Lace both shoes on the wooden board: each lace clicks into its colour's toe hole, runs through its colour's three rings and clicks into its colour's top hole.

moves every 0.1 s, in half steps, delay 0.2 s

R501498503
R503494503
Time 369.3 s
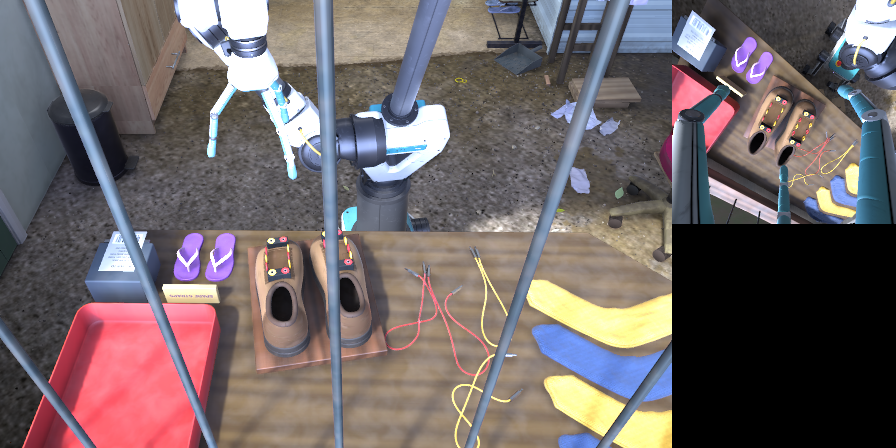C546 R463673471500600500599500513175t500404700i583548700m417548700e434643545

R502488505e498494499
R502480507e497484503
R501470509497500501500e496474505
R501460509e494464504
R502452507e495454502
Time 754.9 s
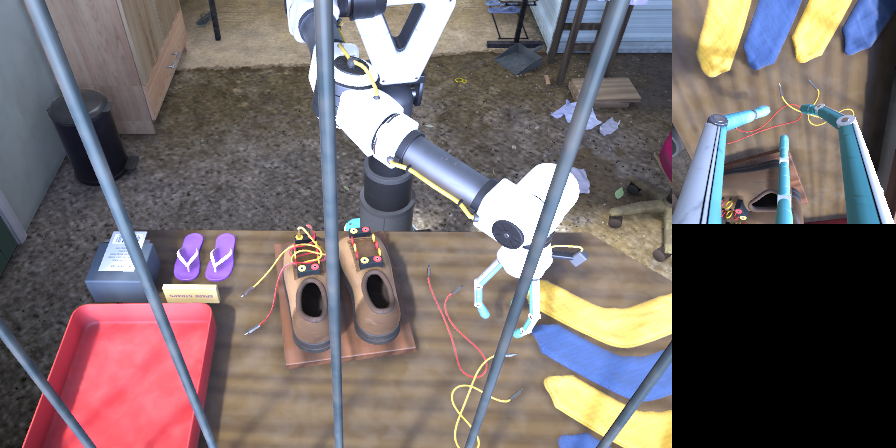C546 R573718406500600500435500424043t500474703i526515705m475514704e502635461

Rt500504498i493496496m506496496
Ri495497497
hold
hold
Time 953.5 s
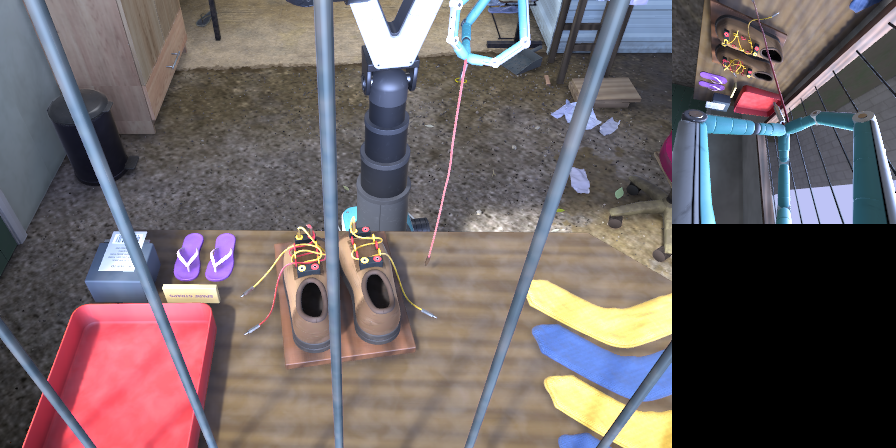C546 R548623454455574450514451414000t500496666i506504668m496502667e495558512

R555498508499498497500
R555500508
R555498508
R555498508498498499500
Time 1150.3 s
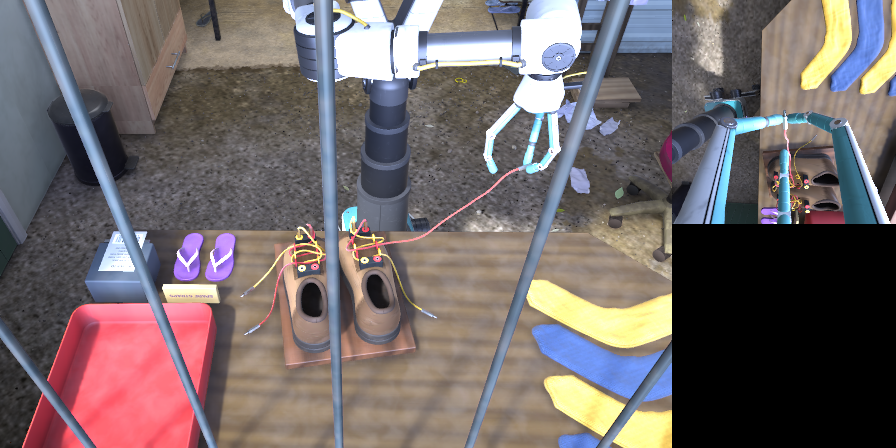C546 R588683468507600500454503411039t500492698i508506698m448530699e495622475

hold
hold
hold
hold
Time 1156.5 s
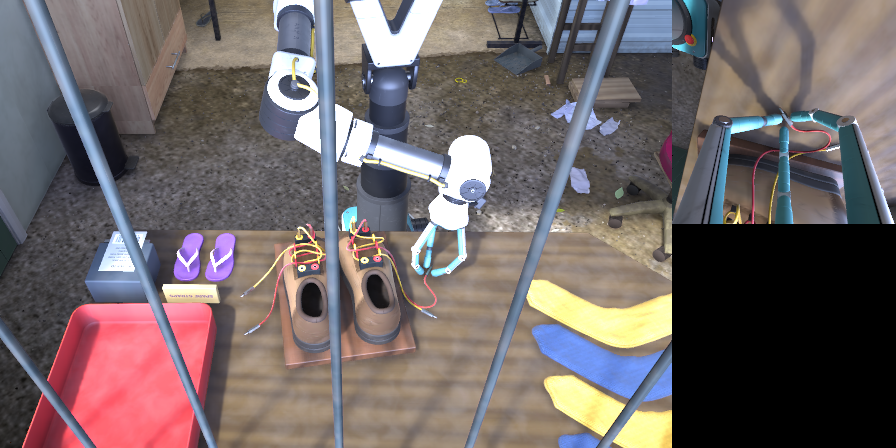C546 R547752462480597489500489401018t500488696i516510697m486508699e478652476

R500474500503492497500i499499501
R494472498509478493500i497498500
R490478494515460489500i500500501m501500500
R488488493519444484500t500505499i495497499m507496498
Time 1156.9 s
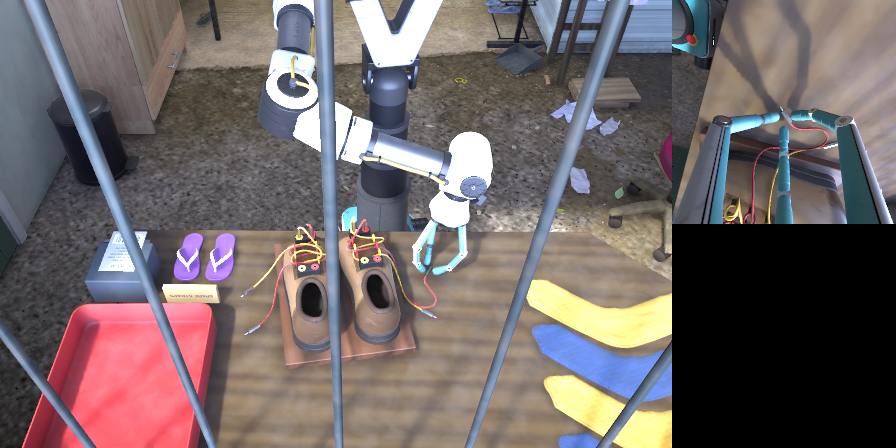C546 R547749461482598490505490401018t500485699i515508699m487507699e476650476

R487494490519436479500t500501500i499499500m500501500
R487498490518436477500i499499500m498501500
R490498492514448482500m496502501
hold
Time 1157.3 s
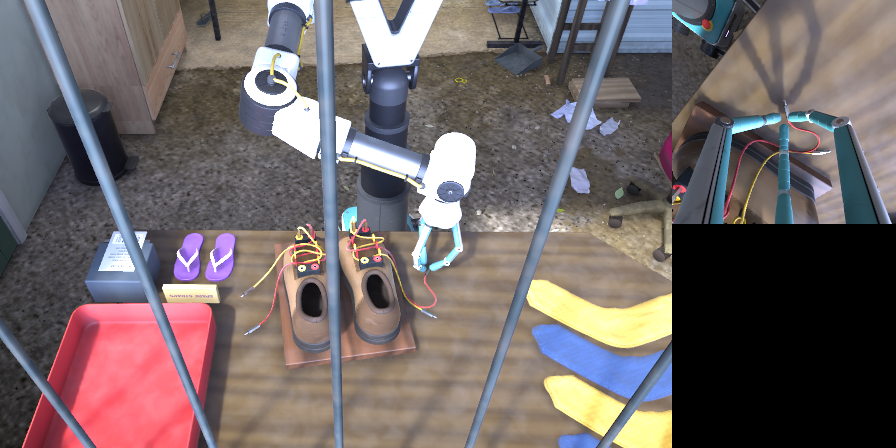C546 R545748460495600497537499407014t500487699i512507699m489507699e465650477

R500498500504486495500t500499500
hold
hold
hold
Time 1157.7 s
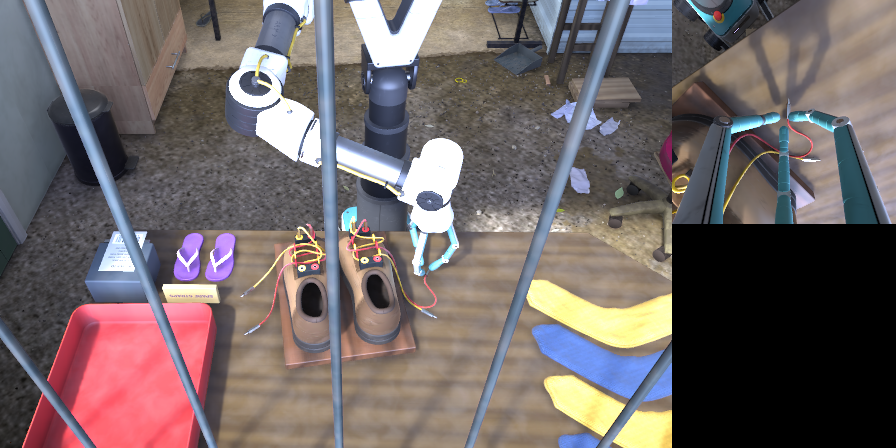C546 R545748460500600500549500413016t500486699i513507699m487507699e462651478

R506502500500476500500
R511508500500450500500
R515514499500434500500
R515516499498434499500
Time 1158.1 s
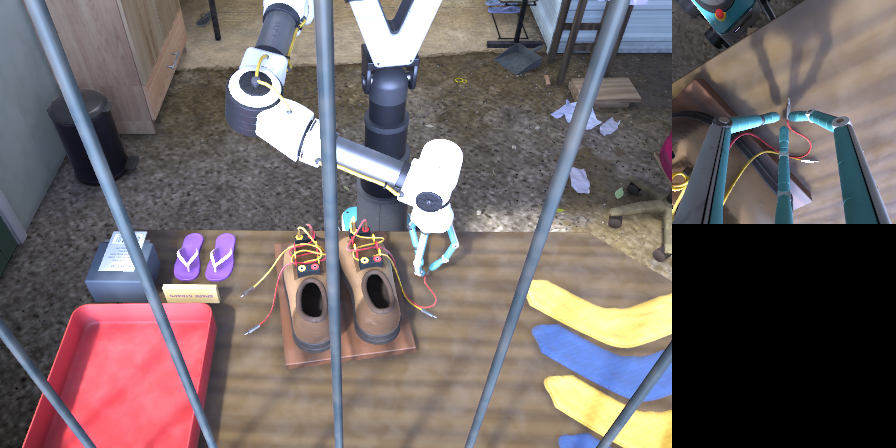C546 R545749459500600500559500419016t500485699i513507699m487507699e462651478

R513518501498452499500
R506518500
R504514501500490500500
hold
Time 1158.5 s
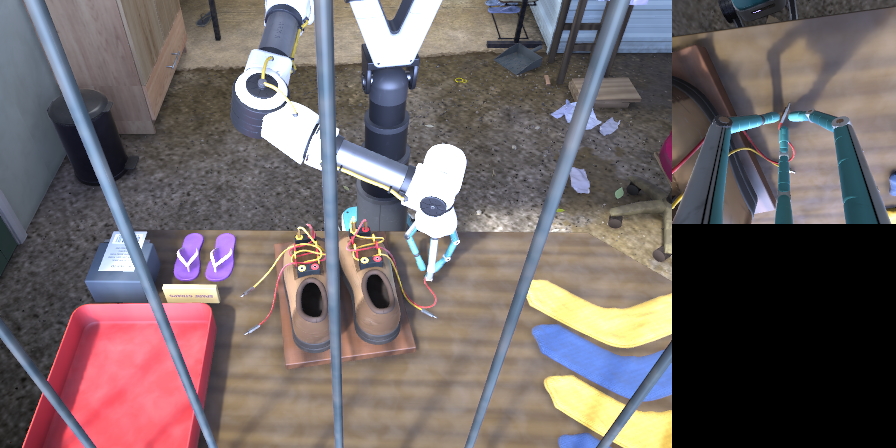C546 R547752459500600500580500440016t500485699i513507699m487507699e465652478

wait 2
Rt500502500i498500500m502500500
Rt500504500i496499500m504499500
hold
Rt500504500i497498500m503498500
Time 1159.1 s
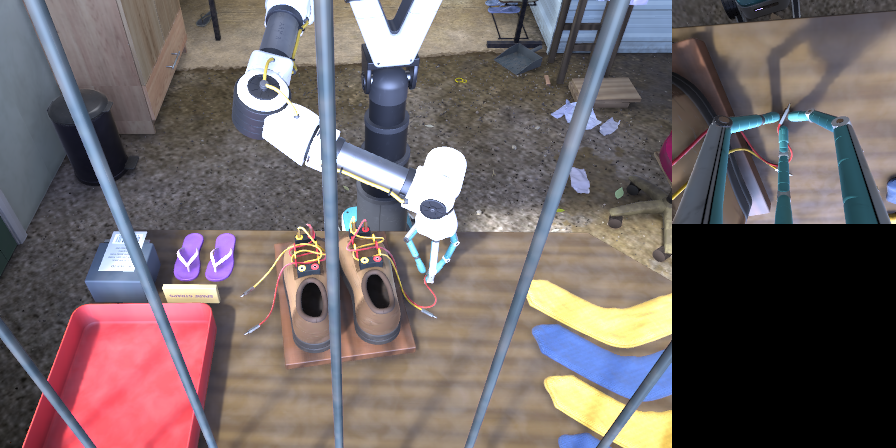C546 R547753459500600500581500442015t500486699i512507699m488507699e465652478

Rt500504500i497498500m503498500
Rt500504500i497498500
Rt500499500i501500500m499500500
Rt500505498i495497498m506496498
Rt500508497i491495496m509494496
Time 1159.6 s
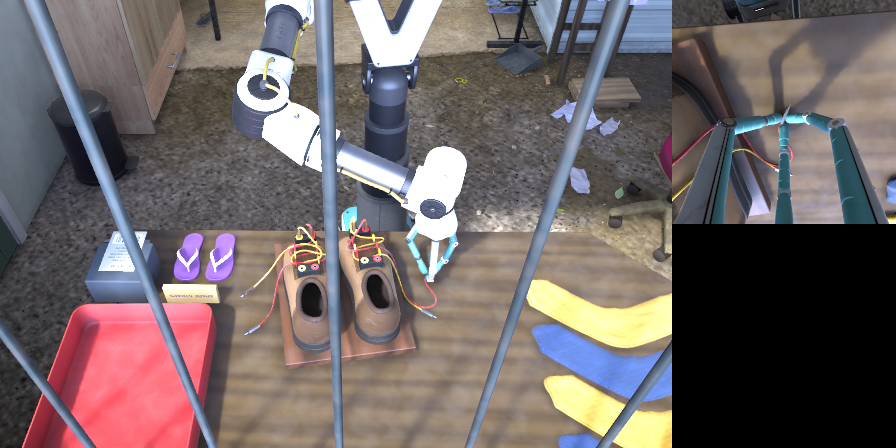C546 R547753459500600500581500442007t500490699i508505699m491505699e465652478

Ri492495497
Rm508495497
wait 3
R501498503
R501488503
R501476503
R503462503i495495498
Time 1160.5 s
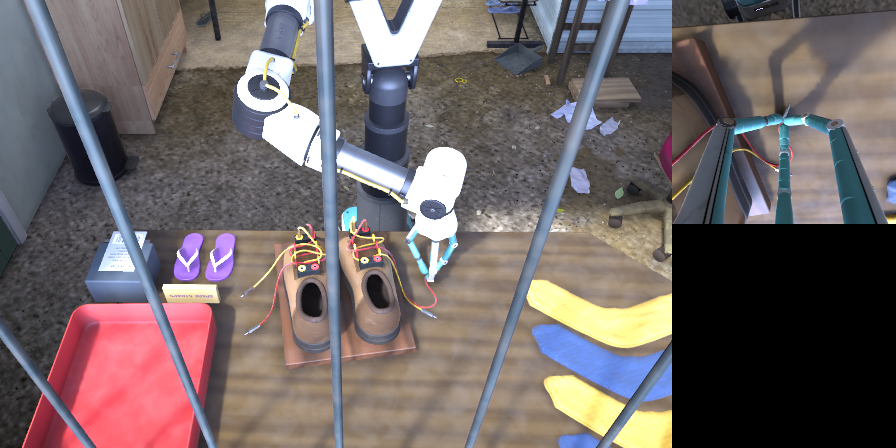C546 R547753459500600500581500442002t500491699i504504698m493505699e465652478

R501454503t500506498i492495497m507496497
R501464503i492495497m507495497
Rt500507498i491494496m509495496
Rt500508497i489493495m510494496
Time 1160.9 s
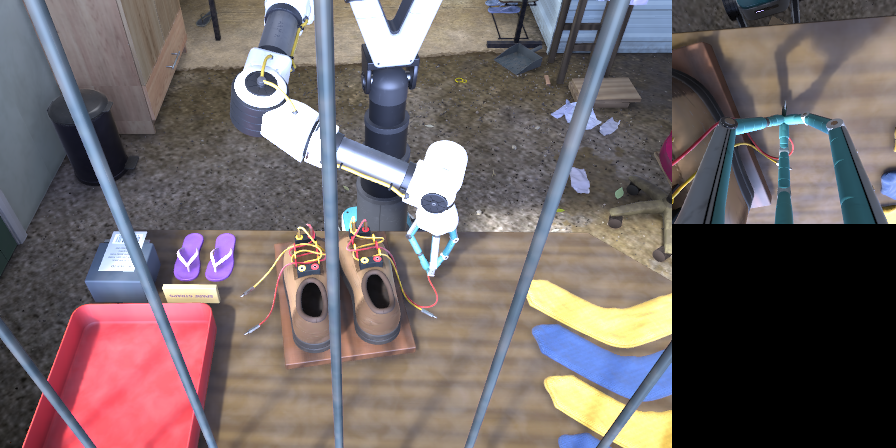C546 R547747459500600500581500441000t500494698i505503698m495503698e464649477

hold
Rt500509497i488493495m511494496
Rm511494495
Rt500507497i490493495m509495495
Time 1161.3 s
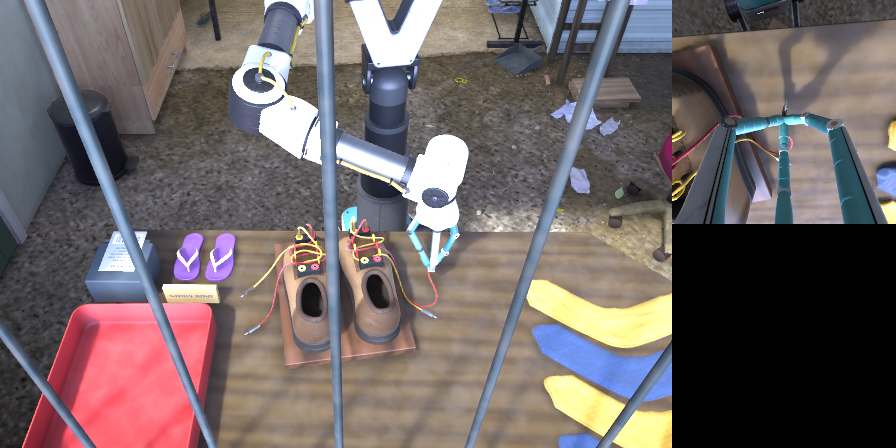C546 R547746459500600500581500441000t500494698i505504698m496503698e464649477

Rt500501499i497497498m502498498
Rt500494501i505502500m494503501
Rt500492502i508504501m492505502
hold
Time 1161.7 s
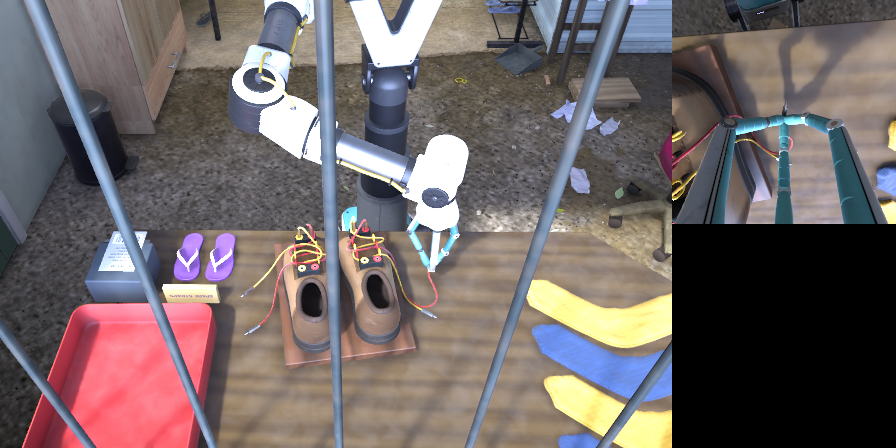C546 R547746459500600500581500441000t500493698i505503698m495503698e464649477

hold
hold
hold
hold
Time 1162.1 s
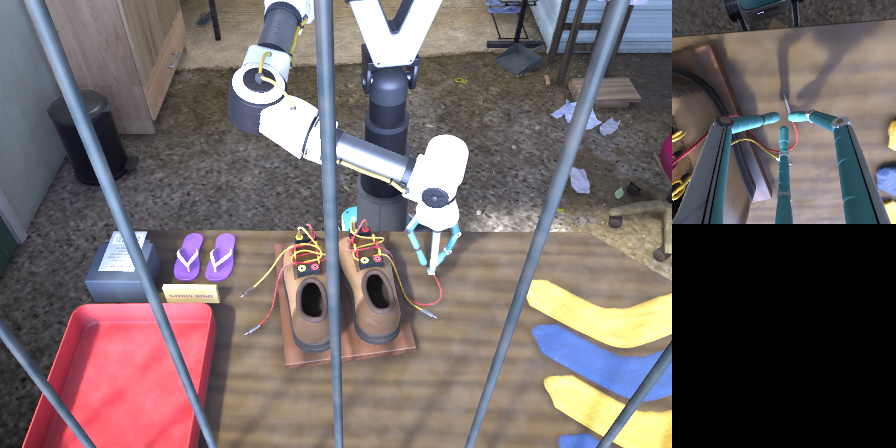C546 R547746459500600500581500441016t500486700i513507699m488507699e464649477

hold
R503498503499526502500
R503498503499554502500
R503498503500578500500
R503498503500588500500
R503500503500592500500
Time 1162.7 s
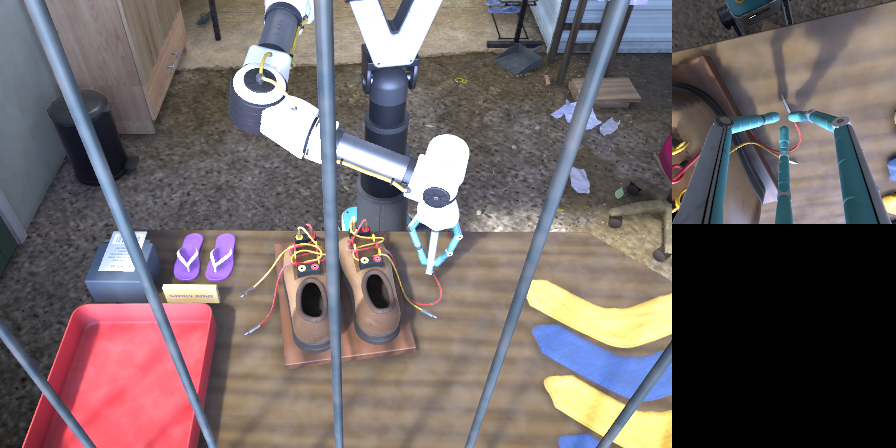C546 R547746459500600500565500424016t500486700i513507699m488507699e464649477

R505500504500594500500
R505500504500596500500
R503498503498596499500
R503498503498596499500e497504501
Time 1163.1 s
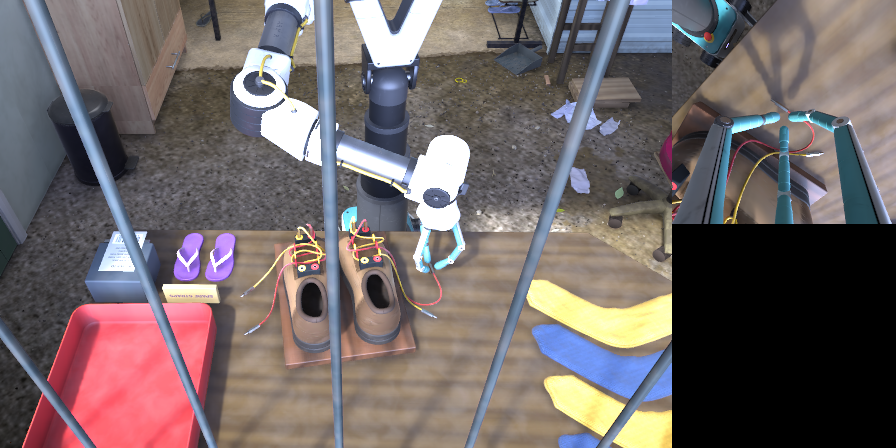C546 R548746459500600500516500401016t500486700i513507699m488507699e464651477

R503500503500594500500
R503500503500594500500
R503500503500594500500
R503500503500596500500
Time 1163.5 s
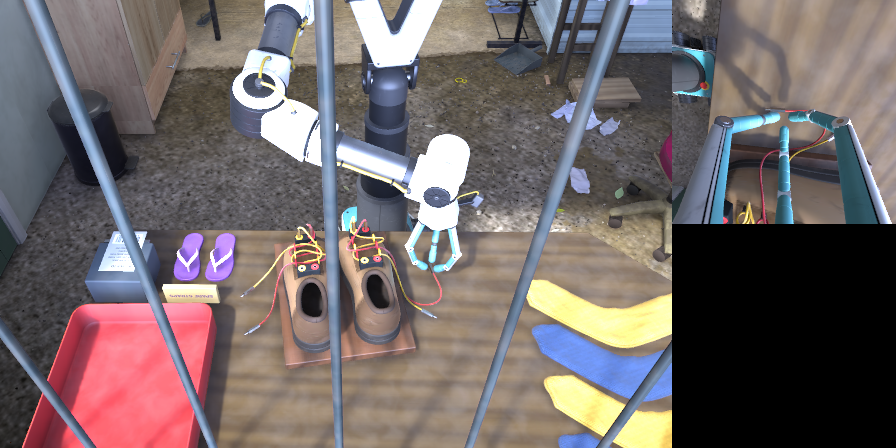C546 R548746459500600500462500407016t500486700i513507699m488507699e464652478

R503500503500596500500
R505500504500596500500
R505498504500596500500
R503500503499594502500
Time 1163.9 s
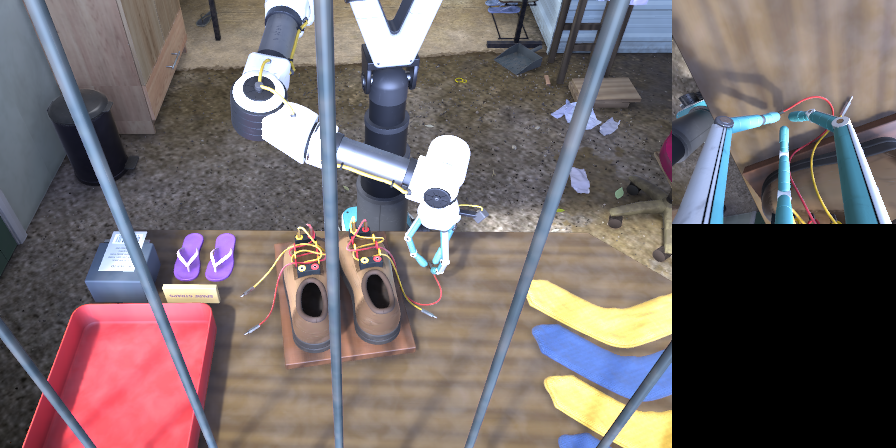C546 R548746460500600500419500441016t500486700i513507699m488507699e464654478

R503500503499594502500
R503500503500594500500
R505498504498596499500
R502498505500596500500
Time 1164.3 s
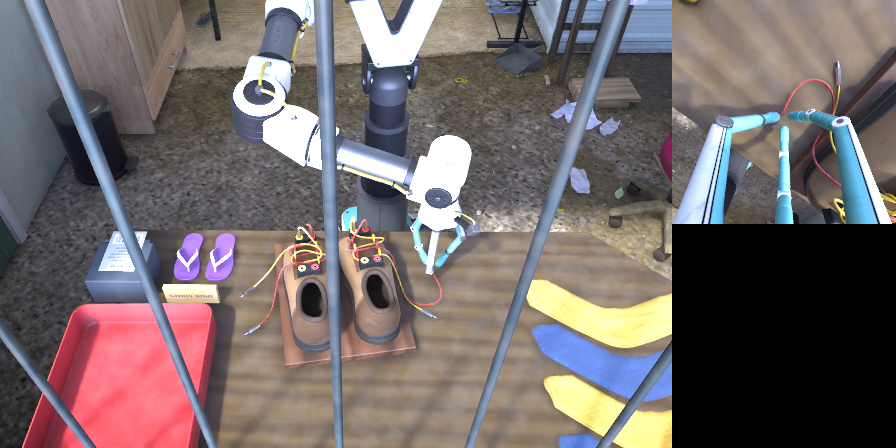C546 R549747460500600500400500492016t500486700i513507699m488507699e464656479

R503500503500596500500
R503500503500596500500
R503500503499594502500
R503500503499594502500
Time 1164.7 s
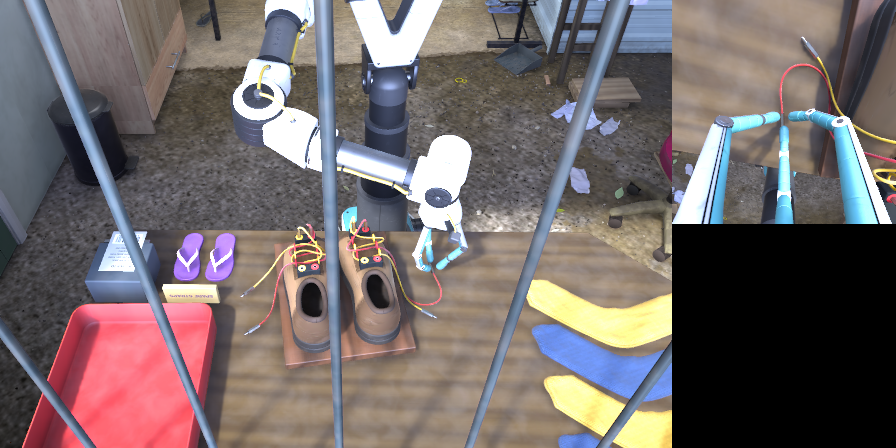C546 R549747460500600500411500546016t500486700i513507699m488507699e463658479

R505500504500594500500
R503500503500596500500
R503500503500596500500e497508503
R503498503500596500500
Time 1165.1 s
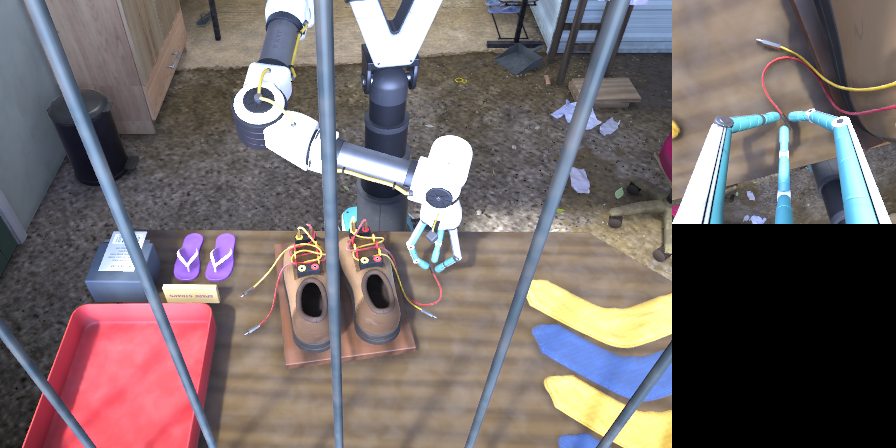C546 R549747461500600500448500585016t500486700i513507699m488507699e464661480

R505500504499594502500
R505500504499594502500
R503500503500594500500
R503498503498596499500
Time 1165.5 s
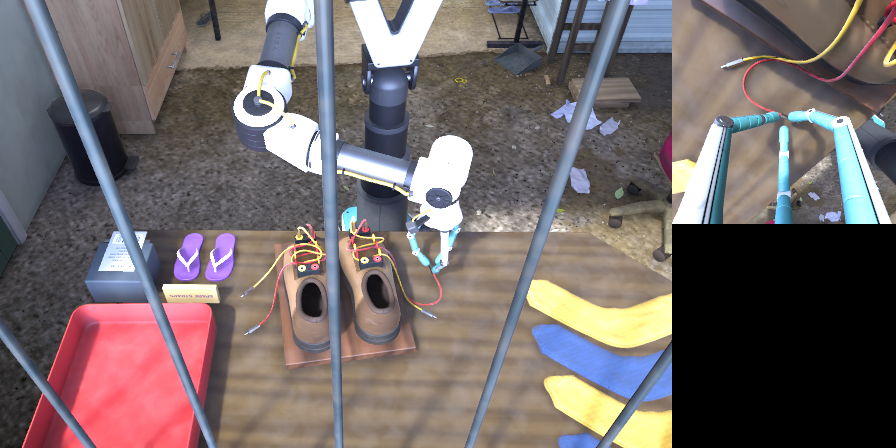C546 R550747461500600500500500600016t500486700i513507699m488507699e464662480

R503498503500596500500
R502500505500596500500
R503500503500596500500
R503500503500594500500
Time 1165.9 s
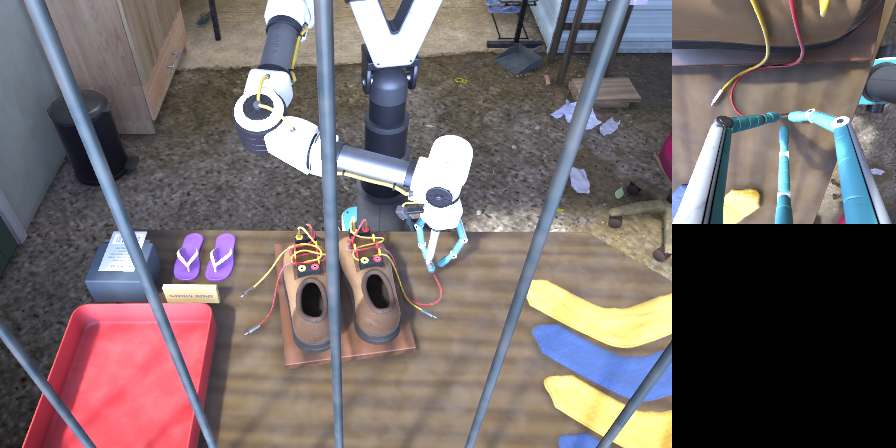C546 R550748461500600500553500585016t500486700i513507699m488507699e464665481

R503498503500594500500
R505500504499592502500
R503500503499584502500
R503498503500558500500
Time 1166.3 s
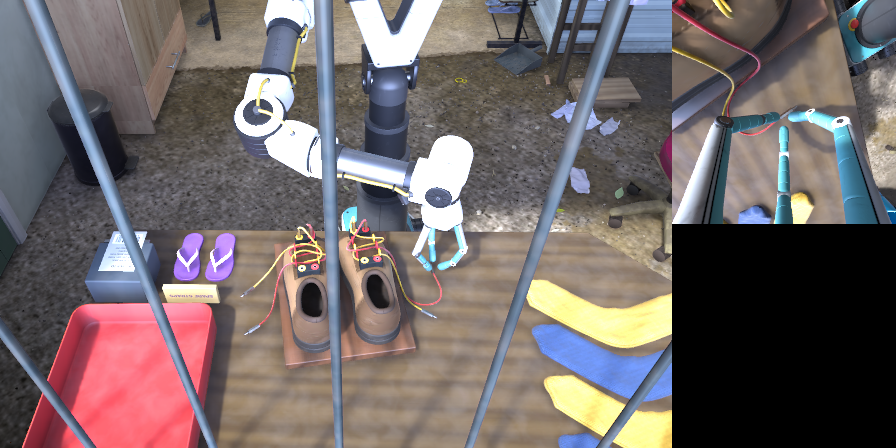C546 R550748461500600500589500545016t500486700i513507699m488507699e464668483

R501500503500532500500
hold
hold
hold
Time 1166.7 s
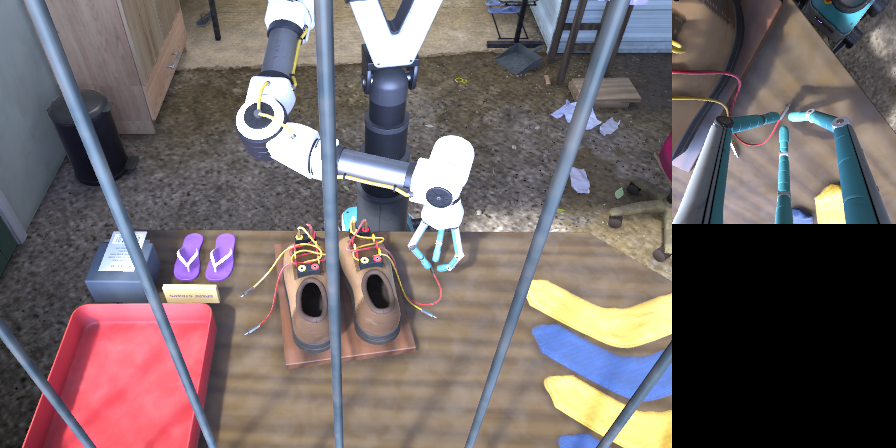C546 R550748461500600500598500521016t500486700i513507699m488507699e464670483

hold
R501508503
R501520503
R501526503
R502524501
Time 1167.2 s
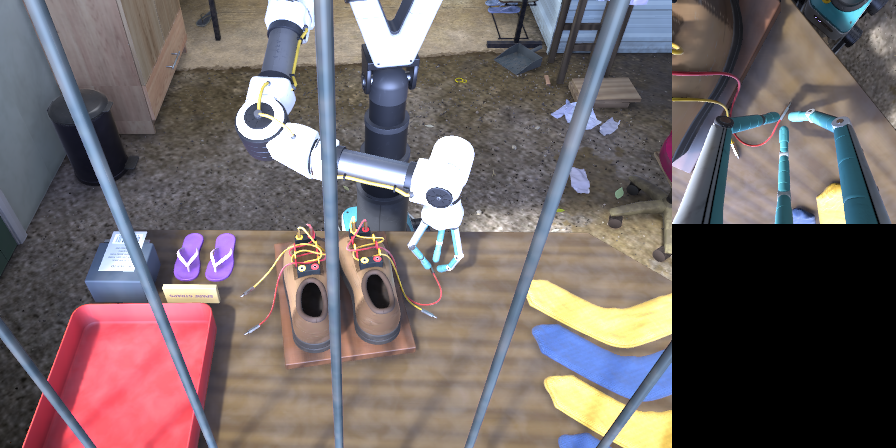C546 R550749461500600500598500520016t500486700i513507699m488507699e464671483

hold
hold
R501502503
hold
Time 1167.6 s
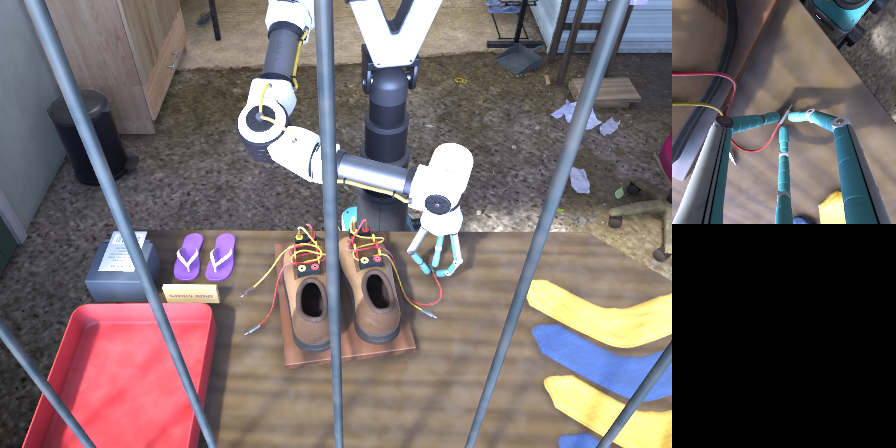C546 R550752461500600500598500520016t500486700i513507699m488507699e465672484

hold
Rt500505500i496498500m504497500
hold
Rt500505500
Rt500505500i496498500m504498500
Rt500501500m501500500
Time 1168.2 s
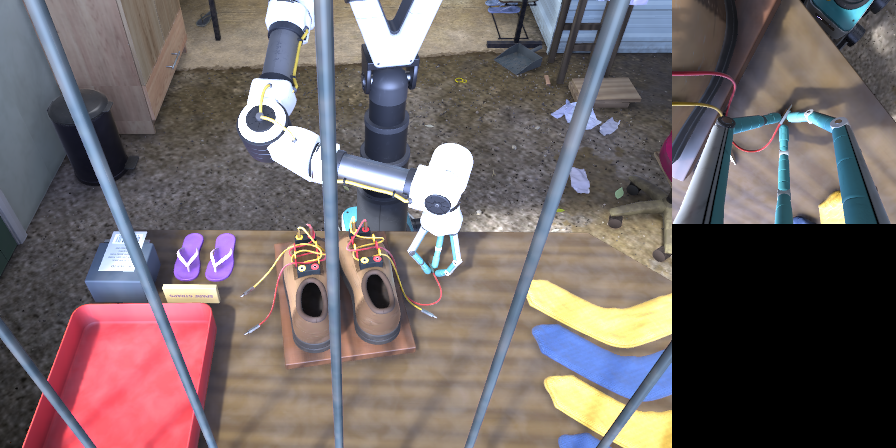C546 R550752461500600500598500520009t500489700i509506699m491505700e465672484

R503502503i496497500
Ri496497500m500500499
Ri496497500
Ri495496500
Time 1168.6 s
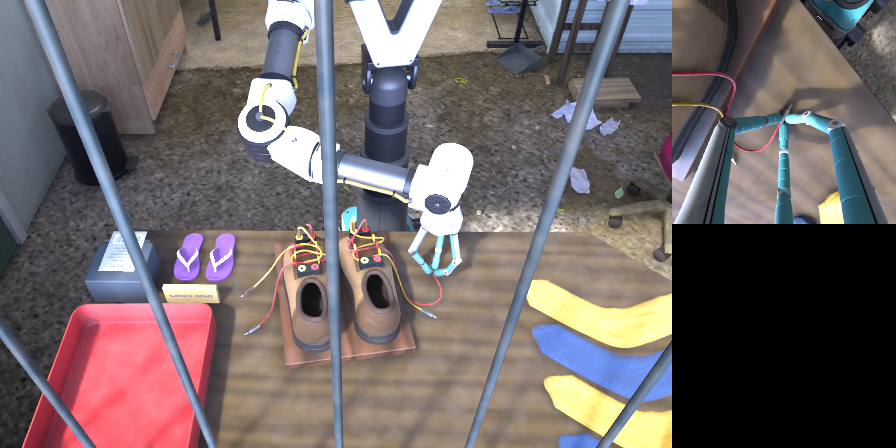C546 R550752461500600500598500520006t500489700i506504700m491505699e465672484

hold
Rt500505498i495496498m503498499
Rt500509496i492494495m508495497
Rt500509497
Ri492494496
hold
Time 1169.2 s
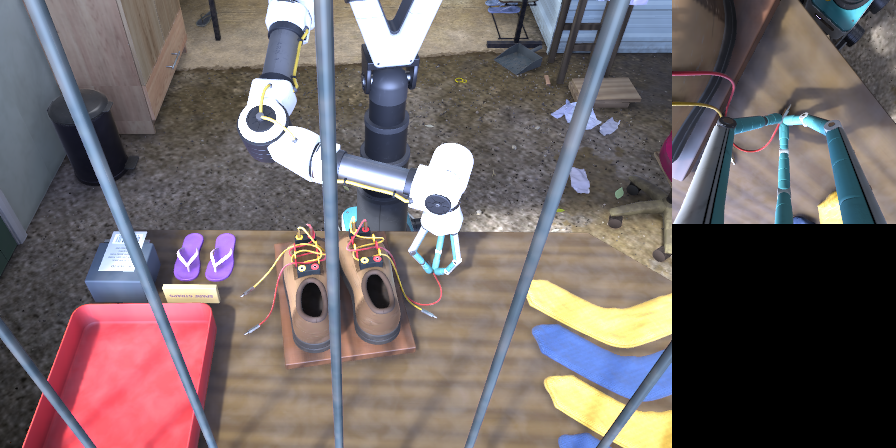C546 R550753461500600500598500520002t500490699i503503699m494504698e465672484

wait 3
R502494501
R502482501
R502468501
R501456503
R500458504
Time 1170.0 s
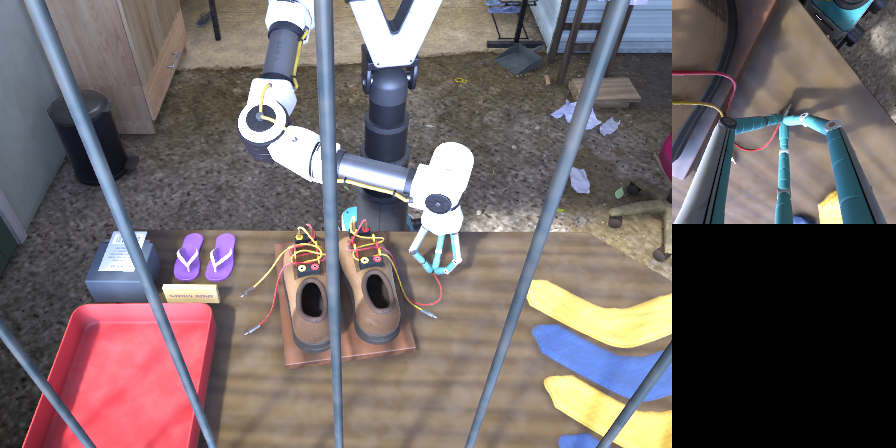C546 R550751461500600500598500520001t500491699i503504699m493504698e465671484

R501472503
hold
hold
hold
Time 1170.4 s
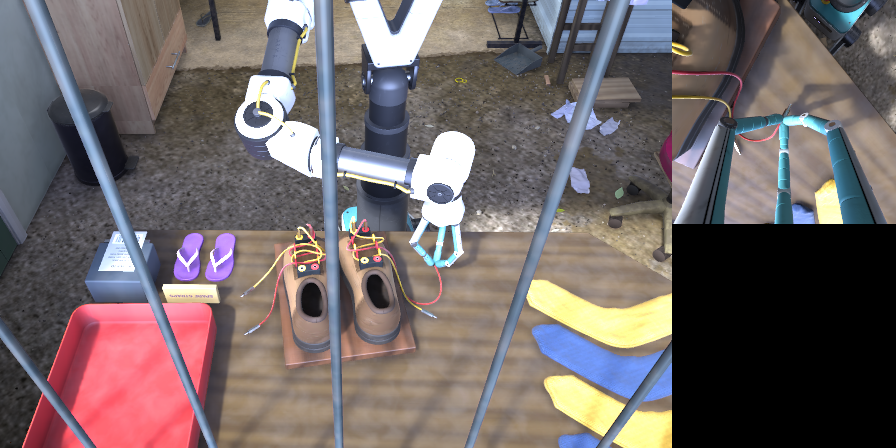C546 R550745461500600500598500520001t500491699i503504699m493504698e464669483

R501476503500498500500
R501450503500494500500
R501414503500480500500
R503386503500466500500
R504366501500454500500
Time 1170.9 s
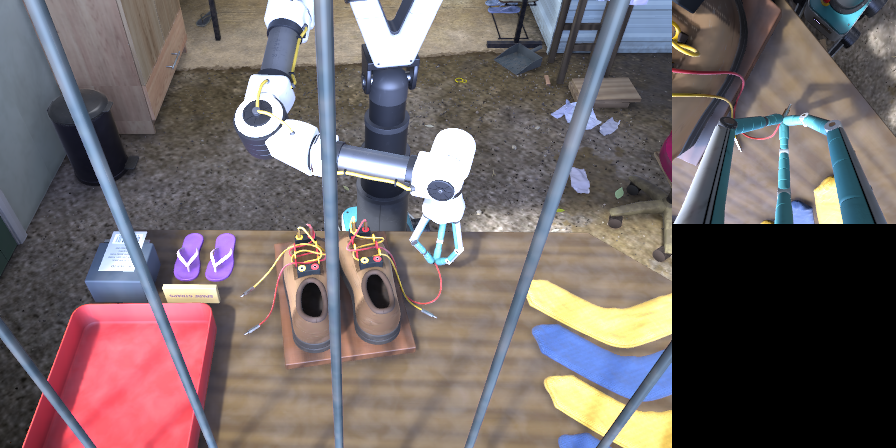C546 R550741461500600500597500523001t500491699i503504699m493504698e464666482

R503356503500448500500t500506498i490493495m507496497
R501354503499446502500t500507498i490493495m509496497
R501354503499446502500t500508497i488492494m510495496e505414481
R503354503499446502500t500509497i487491494m511495496e503392482
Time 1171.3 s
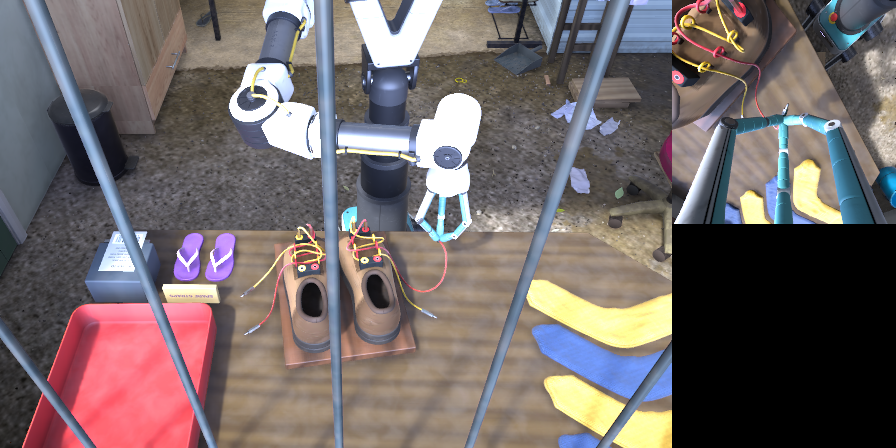C546 R551719461500600500588500547000t500493699i503503699m494503698e464655478

R505356504500444500500t500510496i485490493m512494495e499378487
R506364513502444501500e501384492
R508376523502446501500e501394498
R515400544502446501500e506408500
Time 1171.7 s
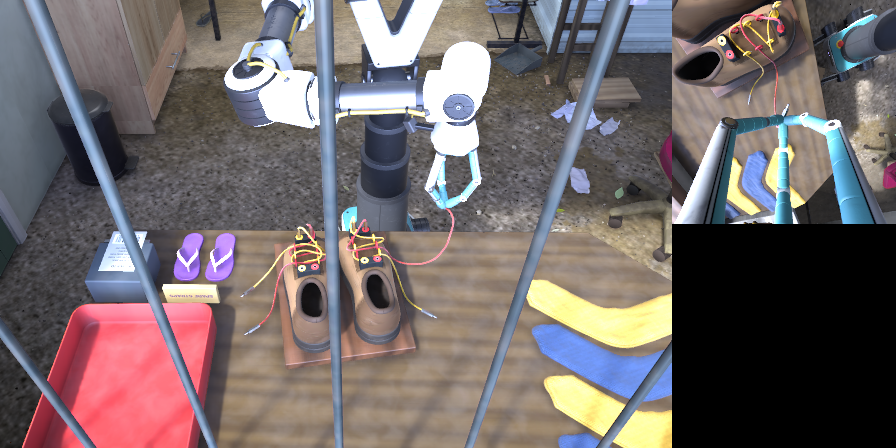C546 R551695461500600499569500572000t500494698i503503699m494502698e464636476

R522424564500446500500e512430502
R529454586500448500500e515464499
R531476596501452498500
R527490586501462498500
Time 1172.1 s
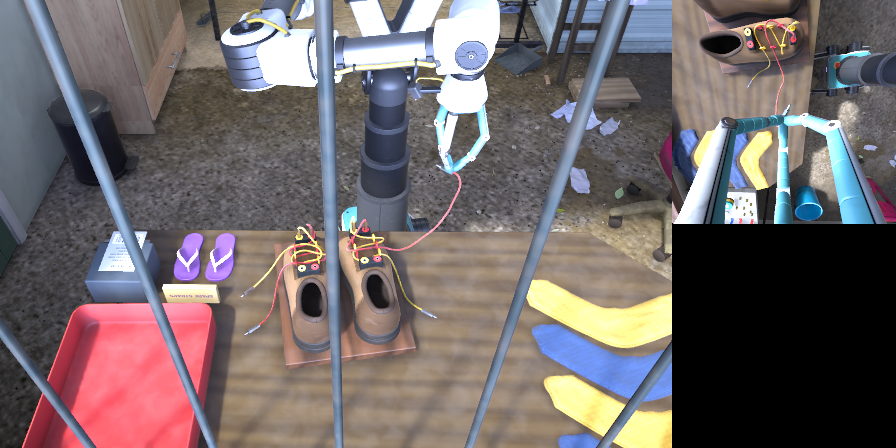C546 R553679469500600500543500590000t500494698i502504699m494502698e467623476

R522498564500472500500
R513500539
hold
hold
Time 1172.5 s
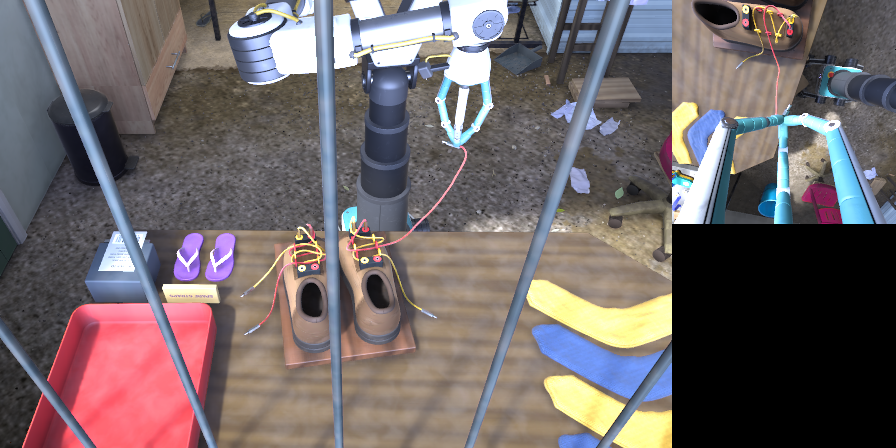C546 R557677482501600499523500597000t500494698i502504699m494502698e470622475

hold
hold
hold
hold
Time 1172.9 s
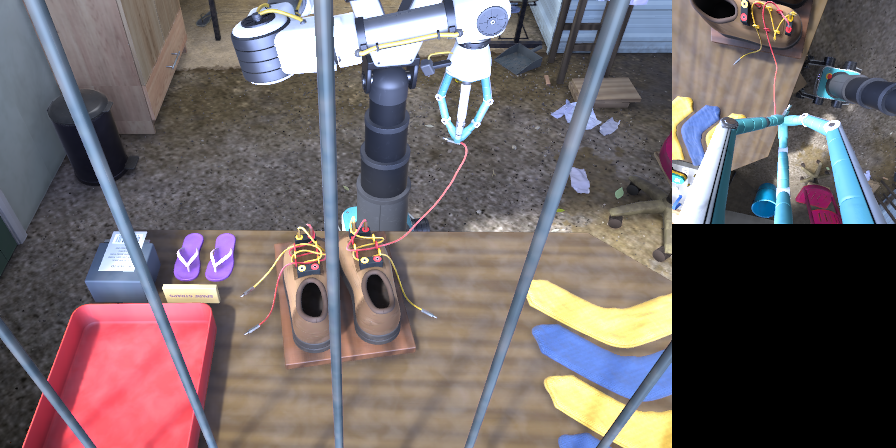C546 R557678483501600500521500598000t500494698i502504699m494502698e471623475

hold
hold
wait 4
R492508503499496497500
R480522507497492492500
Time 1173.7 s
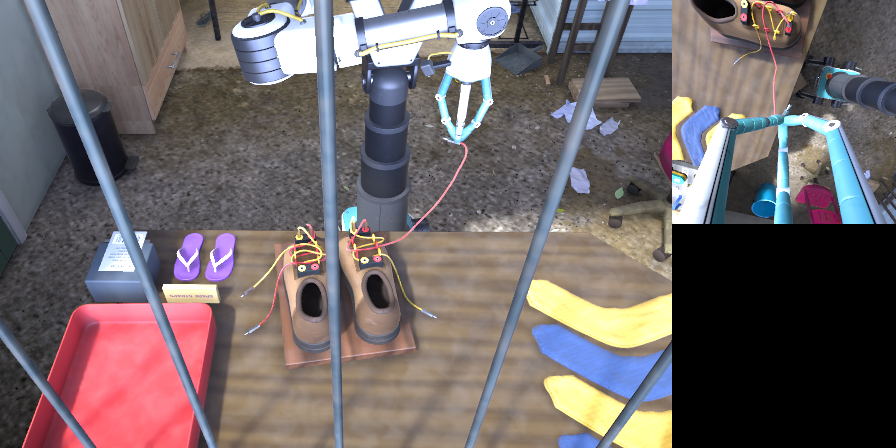C546 R557678483501600500521500598000t500494698i502504699m494502698e471623475

R455544510492484486500
R435566513488478480500
R417582511485472477500
R408588505484468475500
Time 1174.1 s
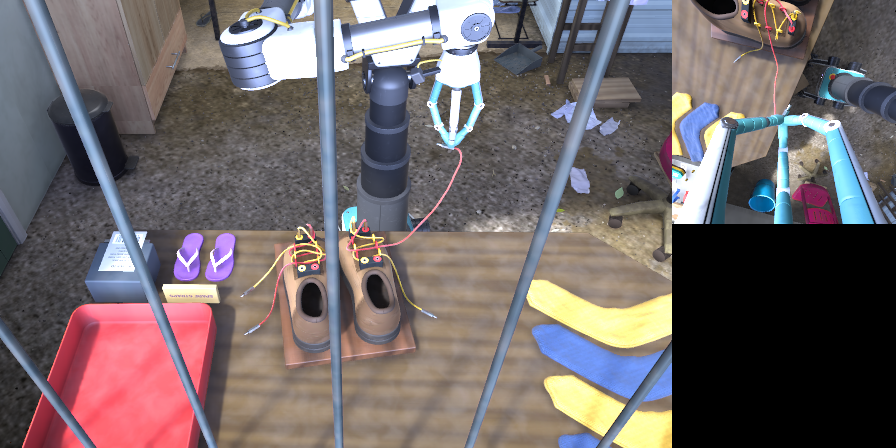C546 R552684484507600497514502599000t500494698i502504699m494502698e460628477

R410584484480468473500
R413576460478468474500
R418566436477468476500
R422560420475468475500
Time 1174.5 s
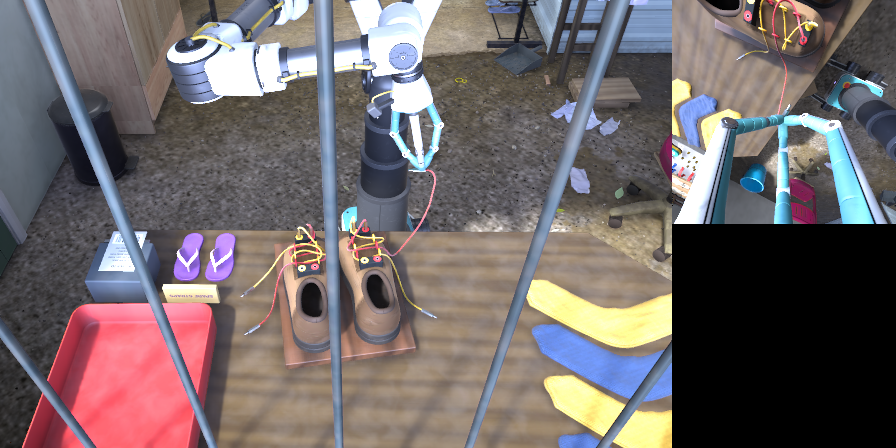C546 R537698481524596489497512599000t500494698i502504699m494502698e432640488

R423558410475468477500
R424556408473470477500
R430552421477478482500
R438548438481486488500
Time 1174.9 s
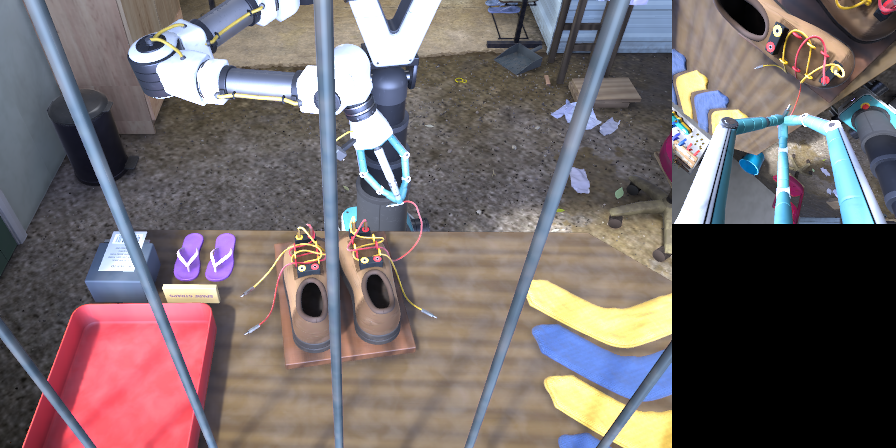C546 R525708466540590483481526595000t500494698i502504699m494502698e413646506

R452544458488496493500
R461540472493502497500
R470534484496506499500
R478526489
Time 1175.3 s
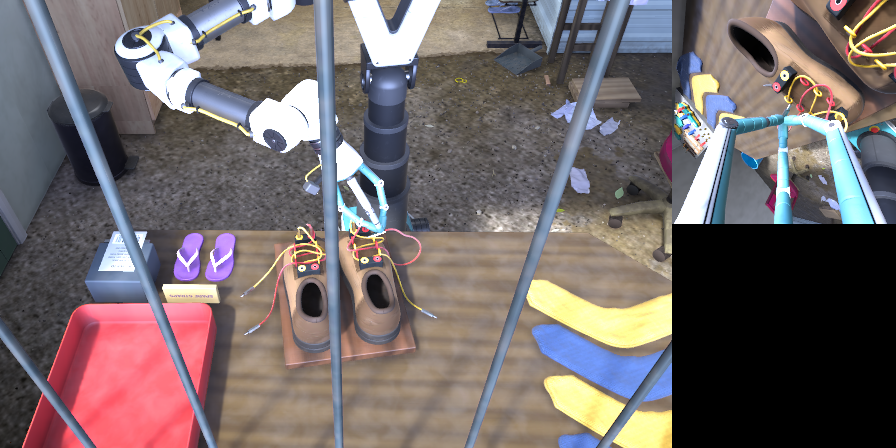C546 R516716456546586478478535591000t500494698i502504699m494502698e406649515

R487514495
hold
R499500502500502500500
hold
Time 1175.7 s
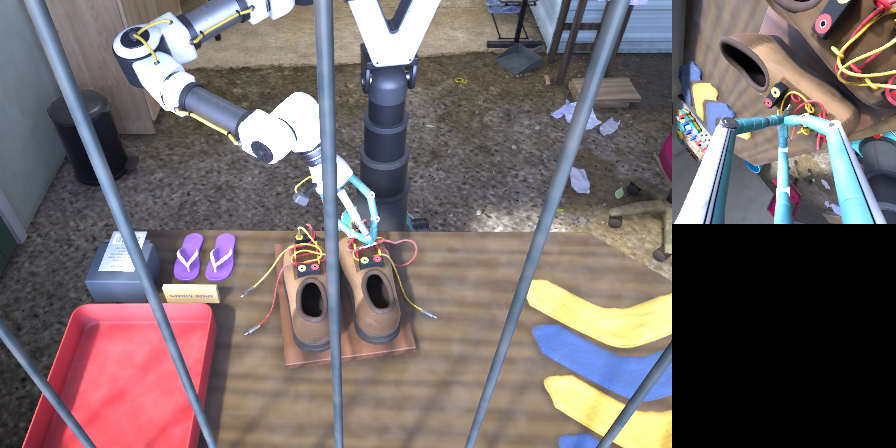C546 R513720454546586476480536591000t500494698i502504699m494502698e404649517

hold
hold
hold
hold
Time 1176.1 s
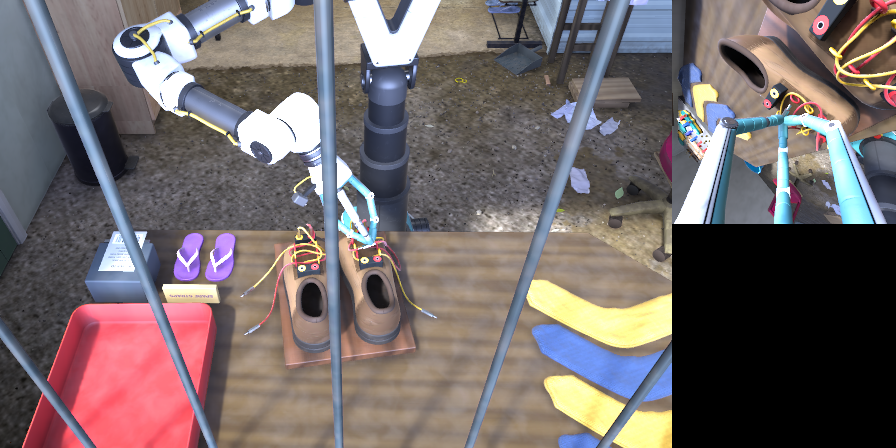C546 R513720454546586476481536592000t500494698i502504699m494502698e404649517

hold
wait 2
R504502501502496490500
R504508500504494480500
R501512498
